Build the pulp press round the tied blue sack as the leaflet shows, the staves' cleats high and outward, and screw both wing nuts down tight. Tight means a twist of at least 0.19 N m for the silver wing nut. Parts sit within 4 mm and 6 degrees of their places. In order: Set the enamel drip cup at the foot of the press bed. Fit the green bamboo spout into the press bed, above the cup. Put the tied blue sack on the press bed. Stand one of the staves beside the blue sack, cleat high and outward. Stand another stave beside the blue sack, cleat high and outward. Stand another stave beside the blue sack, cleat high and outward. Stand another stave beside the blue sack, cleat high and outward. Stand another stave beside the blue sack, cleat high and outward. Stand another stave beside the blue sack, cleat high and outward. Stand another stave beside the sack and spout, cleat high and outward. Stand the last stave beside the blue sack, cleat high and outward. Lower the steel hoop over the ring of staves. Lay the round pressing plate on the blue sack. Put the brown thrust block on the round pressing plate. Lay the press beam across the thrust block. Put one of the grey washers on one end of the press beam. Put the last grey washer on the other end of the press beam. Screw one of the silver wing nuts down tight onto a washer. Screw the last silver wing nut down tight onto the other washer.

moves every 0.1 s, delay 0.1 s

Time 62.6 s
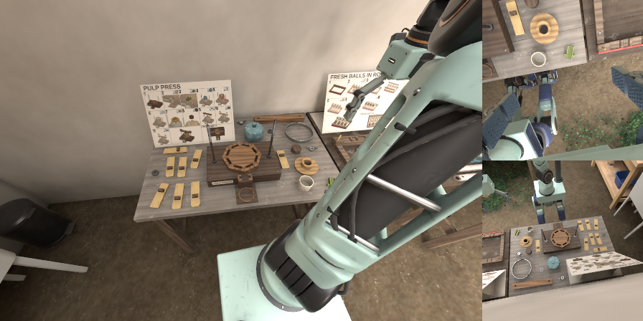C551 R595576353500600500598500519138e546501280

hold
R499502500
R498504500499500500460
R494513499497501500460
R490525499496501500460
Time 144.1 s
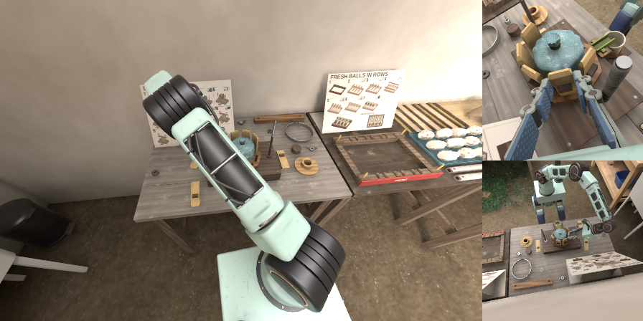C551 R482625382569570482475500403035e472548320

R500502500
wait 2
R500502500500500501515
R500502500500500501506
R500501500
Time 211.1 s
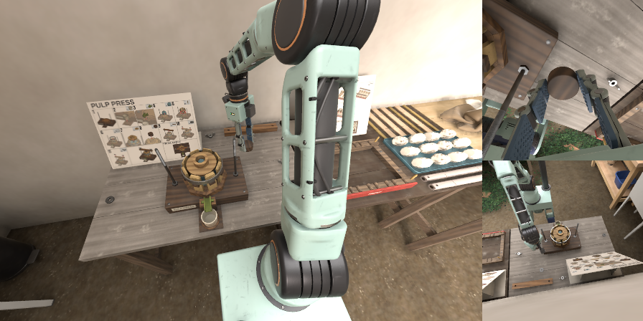C551 R507625375515598485555504583046e525514314

R456467484501501501500
R457472477501501500500
R457476471501500499500
R457482467501500499500
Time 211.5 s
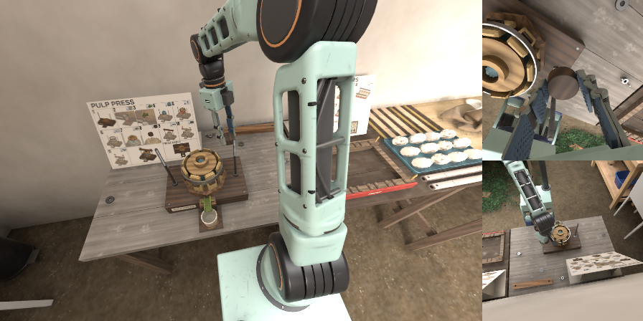C551 R486608368514598485556504583046e519510308

R460487465501500499500
R466495469501500499500
R473503475501500499500
R483510485
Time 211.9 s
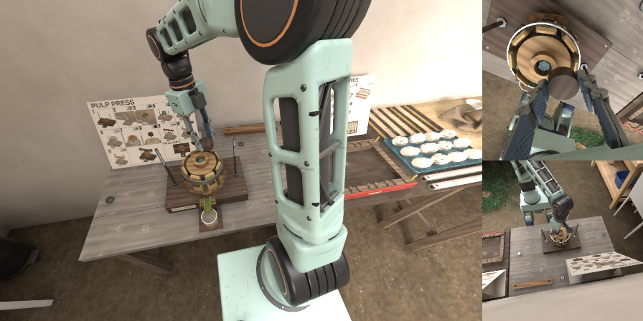C551 R469603354516598488556501583046e514507301

R491512492500500500500
R496511496
R499507499
hold
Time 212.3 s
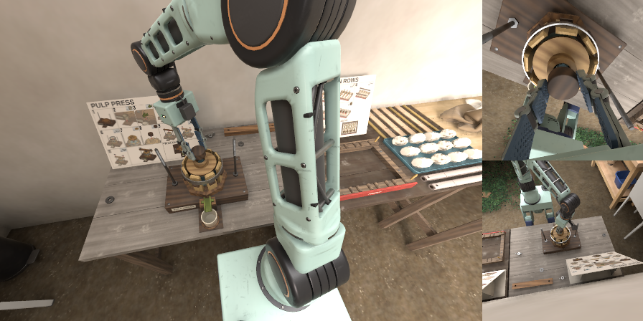C551 R464607349517598488556500583046e512508301

hold
R500500500
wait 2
R500501500
R500503500
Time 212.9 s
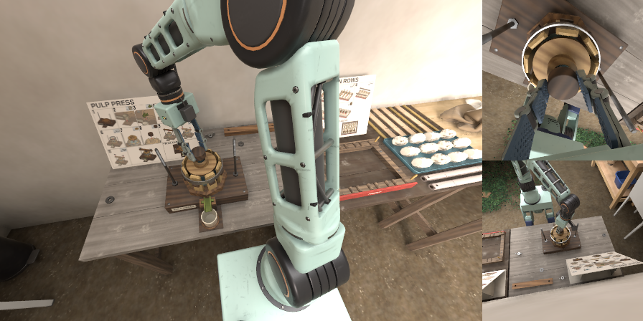C551 R464608349517598488556500583046e512508301

R500505500
R500506500501500500500
R500507501
R500507500
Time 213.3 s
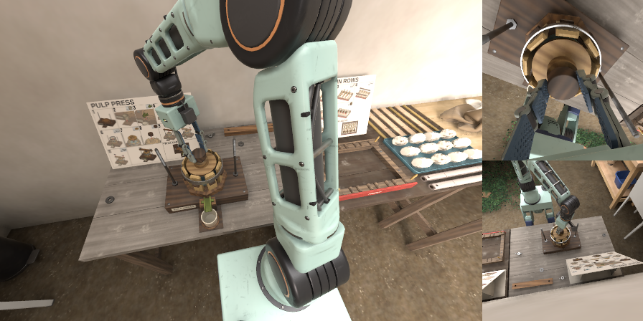C551 R464610349517598489556500583046e512508302

R500506500
R500505500
hold
hold
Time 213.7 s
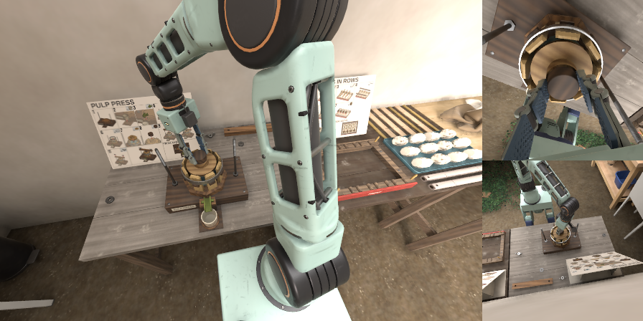C551 R464613350517598489556500583046e511509303

R500501500500500500514
hold
hold
hold
